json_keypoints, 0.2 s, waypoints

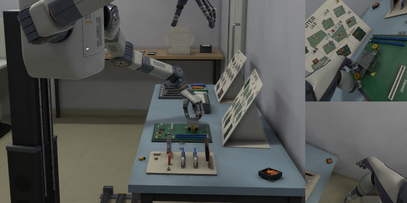R 451 17 1336, 0 0 -100, 100 0 0, 96, tips 15 -12 123, 21 106 124, 4 106 125, -13 107 122, -28 104 102. L 311 710 849, 0 0 -100, -97 25 0, 25, tips 16 -27 124, 24 -66 126, 6 -66 125, -10 -41 64, -22 -40 58. Base. Camera 749 -1410 1431, -28 93 -23, 96 29 0
{"right": {"points": [451.1, 16.9, 1456.0, 393.1, 16.9, 1336.0, 509.1, 16.9, 1336.0], "thumb": [14.9, -12.0, 123.1], "index": [21.1, 105.6, 124.2], "middle": [3.9, 106.3, 125.3], "ring": [-12.6, 106.7, 121.6], "little": [-28.1, 104.4, 102.2]}, "left": {"points": [310.3, 709.9, 969.0, 289.2, 715.2, 848.9, 332.3, 703.9, 849.1], "thumb": [15.7, -26.6, 124.4], "index": [23.9, -66.4, 125.8], "middle": [6.4, -66.0, 125.0], "ring": [-10.4, -40.8, 64.0], "little": [-22.0, -39.9, 57.8]}, "base": [0.0, 0.0, 0.000]}

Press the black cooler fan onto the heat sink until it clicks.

{"right": {"points": [450.8, 17.3, 1455.8, 392.9, 17.2, 1335.8, 508.9, 17.3, 1335.8]}, "left": {"points": [310.3, 710.1, 969.0, 289.2, 715.4, 848.9, 332.3, 704.1, 849.1], "thumb": [15.5, -26.8, 124.4], "index": [23.8, -66.3, 125.8], "middle": [5.8, -66.4, 125.7], "ring": [-10.4, -40.8, 65.7], "little": [-21.4, -38.8, 59.5]}, "base": [0.0, 0.2, 0.000]}
